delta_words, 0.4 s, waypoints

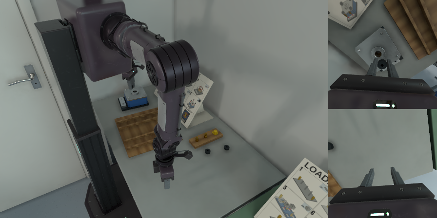R -8 755 508, 0 100 0, 18 0 -98, 48. L -216 708 1157, 0 100 0, -35 0 -94, 26. Base. Camera 1590, -1 61 79, 100 2 0

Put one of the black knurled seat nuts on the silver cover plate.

R right 1 L right 71 down 5 near 16 ccw 12 tipleft 1 close 26 B500500500
